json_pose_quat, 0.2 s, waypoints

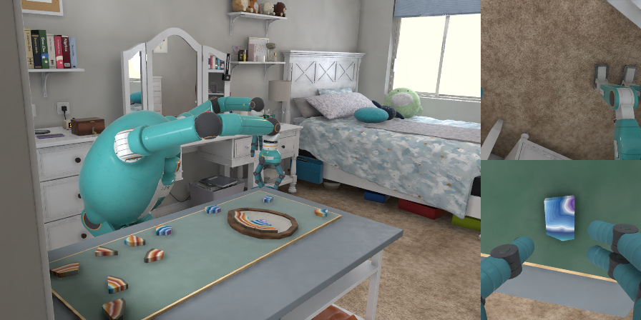R 575 -19 78, 0 0 -100, -98 20 0, 43, tips 0 -31 145, 12 30 147, -12 29 147. L 428 406 110, 0 0 -100, 0 -100 0, 126, tips 0 75 145, 12 -74 147, -12 -74 147. Base. Camera 844 -1557 575, -24 94 -25, 97 25 2
{"right": {"position": [0.575, -0.019, 0.078], "rotation": [0.000, 0.633, -0.774, 0.000], "gripper": 0.043, "thumb": [0.000, -0.031, 0.145], "index": [0.012, 0.030, 0.147], "middle": [-0.012, 0.029, 0.147]}, "left": {"position": [0.428, 0.406, 0.110], "rotation": [0.001, -1.000, 0.000, 0.000], "gripper": 0.126, "thumb": [0.000, 0.075, 0.145], "index": [0.012, -0.074, 0.147], "middle": [-0.012, -0.074, 0.147]}, "base": [0.000, 0.000, 0.000]}

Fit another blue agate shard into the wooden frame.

{"right": {"position": [0.577, -0.015, 0.050], "rotation": [0.001, 0.636, -0.771, 0.000]}, "left": {"position": [0.427, 0.406, 0.109], "rotation": [0.000, -1.000, 0.000, 0.000]}, "base": [0.001, 0.000, 0.000]}
